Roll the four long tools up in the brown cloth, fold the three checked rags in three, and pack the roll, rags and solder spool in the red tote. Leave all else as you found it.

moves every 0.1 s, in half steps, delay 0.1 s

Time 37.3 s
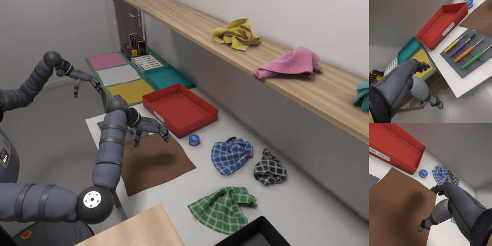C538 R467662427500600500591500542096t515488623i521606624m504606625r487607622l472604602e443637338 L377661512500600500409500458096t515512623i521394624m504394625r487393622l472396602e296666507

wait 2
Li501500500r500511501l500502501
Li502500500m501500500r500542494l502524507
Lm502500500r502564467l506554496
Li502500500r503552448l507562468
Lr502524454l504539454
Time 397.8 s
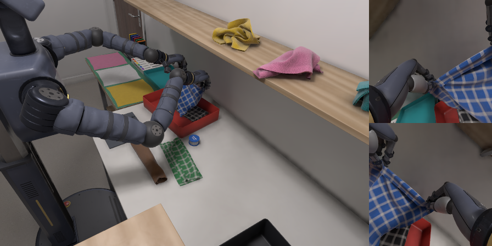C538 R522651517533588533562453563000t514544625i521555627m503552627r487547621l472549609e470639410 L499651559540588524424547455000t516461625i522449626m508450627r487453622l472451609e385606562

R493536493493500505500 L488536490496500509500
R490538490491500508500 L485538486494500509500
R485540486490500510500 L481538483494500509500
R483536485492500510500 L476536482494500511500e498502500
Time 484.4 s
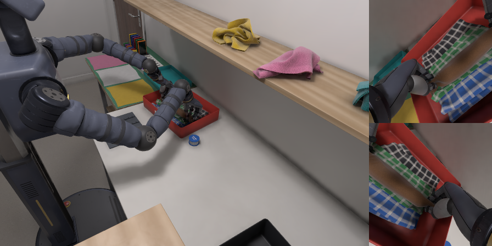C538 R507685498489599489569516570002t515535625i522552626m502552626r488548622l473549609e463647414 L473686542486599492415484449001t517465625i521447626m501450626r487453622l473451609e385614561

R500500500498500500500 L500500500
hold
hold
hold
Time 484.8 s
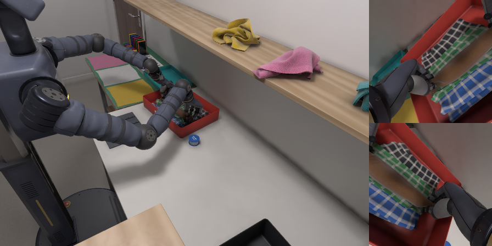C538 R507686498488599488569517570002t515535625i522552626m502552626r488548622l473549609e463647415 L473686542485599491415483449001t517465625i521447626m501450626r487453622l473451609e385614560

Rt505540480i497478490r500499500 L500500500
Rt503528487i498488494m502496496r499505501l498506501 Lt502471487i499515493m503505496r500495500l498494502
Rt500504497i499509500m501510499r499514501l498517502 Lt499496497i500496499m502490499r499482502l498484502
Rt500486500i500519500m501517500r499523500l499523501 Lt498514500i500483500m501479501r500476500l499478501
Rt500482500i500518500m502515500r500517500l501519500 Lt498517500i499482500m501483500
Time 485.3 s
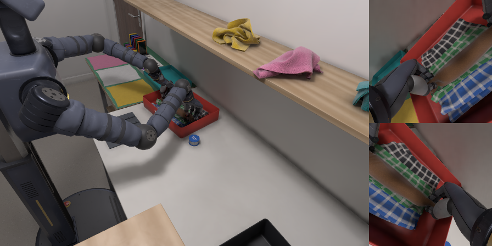C538 R507686498488599488569517570005t515538623i521557626m503558625r487556623l471559610e463647415 L473686542485599491415483449004t517463624i521443626m503444625r487442623l471441611e385614560

Rt500481501i500516499m502514501r501508499 Lt498519500i500482498m501484499l501492499
Rt500492500i500506499m501507500r501506499l501505499 Lt500508500i500493499m501493499r500495499l501494499
Rt500499500m500503500 Lt500501500m500497500
Ri500499500
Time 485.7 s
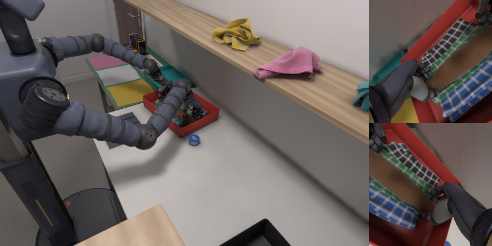C538 R507686498488599488569517570040t515519624i521574625m505574625r488571622l472574610e463647415 L473686542485599491415483449040t515481624i521426625m504426625r487427622l472427610e385614560

Li500501500m500501500
hold
hold
hold
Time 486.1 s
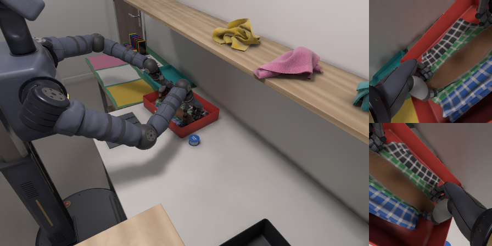C538 R507686498488599488569517570038t515520624i521573625m504573625r488574621l472575609e463647415 L473686542485599491415483449038t515480625i521427625m504427625r487426621l472425609e385614560

hold
R500498500 L500498500
L500496500
R500496500
L500496500
R500494500 L500496500
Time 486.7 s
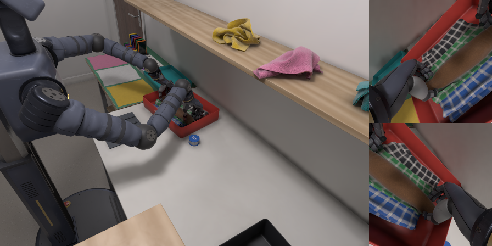C538 R507685498488599488569517570038t515520624i521573625m504573625r488574621l472575609e463647415 L473685542485599491415483449038t515480625i521427625m504427625r487426621l472425609e385613560

R500494500 L500494500
R500492500 L498492500e502490502
R498490498 L498490500
R500488498 L500490498
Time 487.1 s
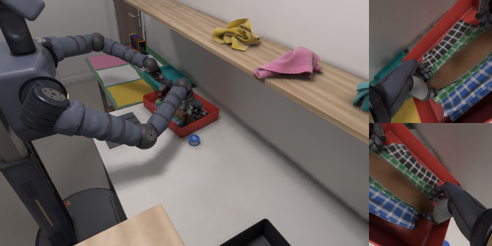C538 R507684498488599488569517570038t515520624i521573625m504573625r488574621l472575609e463646415 L473684542485599491415483449038t515480625i521427625m504427625r487426621l472425609e385612561

R500486500 L500486498
R500482500 L500482500
R500478500 L500476500
R500476500 L500474500
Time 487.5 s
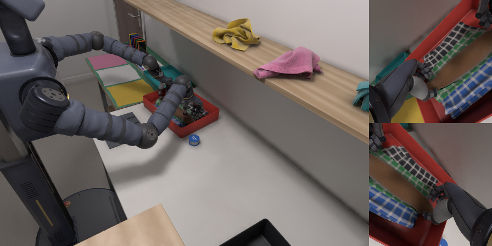C538 R507681498488599488569517570038t515520624i521573625m504573625r488574621l472575609e464646415 L473681542485599491415483449038t515480625i521427625m504427625r487426621l472425609e385611561

R500474500 L500474500
R500472500 L500474498
R500476500 L500476500
R500482500 L500480500
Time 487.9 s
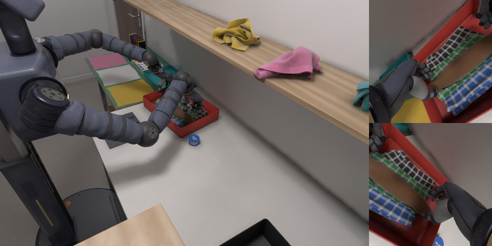C538 R507675498488599488569517570038t515520624i521573625m504573625r488574621l472575609e465644416 L473675542485599491416483449038t515480625i521427625m504427625r487426621l472425609e384609562

R498490500
hold
R500500500 L500500500
hold
R500498498t500496500i500504500m500504500r500504500l500505500 L500498500t500504500i500496500m500496500r500496500l500496500
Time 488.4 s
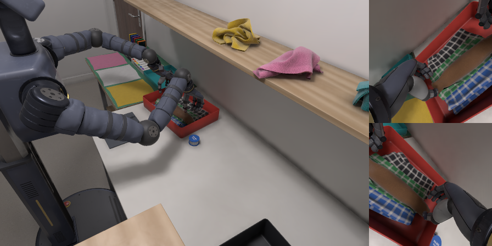C538 R507673498488599488569517570038t515520624i521573625m504573625r488574621l472575609e466643416 L473673542485599491415483449038t515480625i521427625m504427625r487426621l472425609e384608562

R499490494502500498500t500487500i500513500m500513500r500513500l500513500 L497492496502500498500t500512500i500488500m500487500r500488500l500487500
R498482488504500497500t500486500i500514500m500514500r500514500l500514500 L495484493t500517500i500483500m500483500r500484500l501486499
R498472480507498495500i500510500e509502470 L490474492503500495500r500487500
R499466472509498492500 L486466488504500491500
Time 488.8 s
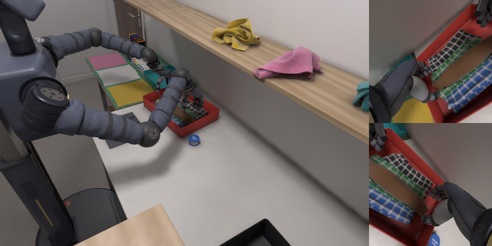C538 R507670497490599490569515570062t515509624i521586625m504586625r488586622l472589609e466643414 L472671541487599492415485449064t515492625i521413625m504413626r487413622l472412609e384607562

R500476459508498490500 L481462485506500489500
R501488451508498490500 L475464486508500488500l500499500
R504496444507498495500 L471464485508502488500
R505500442506498497500 L467466488506502489500l500499500e466486513
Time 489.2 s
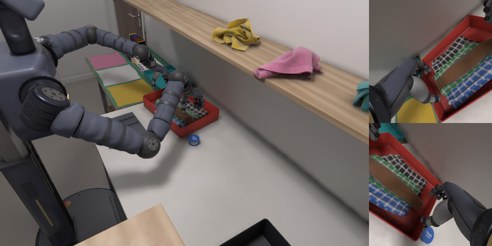C538 R507665487497600496569505572067t515506624i521588625m504588625r488588621l472590609e467646403 L468663538495600498414495449073t515497625i521409625m504409625r487409622l473409608e378604565

R505502442506498497500 L464470491506502489500l500498499e462482513
R507500442503498495500 L458476492504504491500
R507502442503498495500 L456478494504504491500
R508504444506498497500 L457478498504502491500
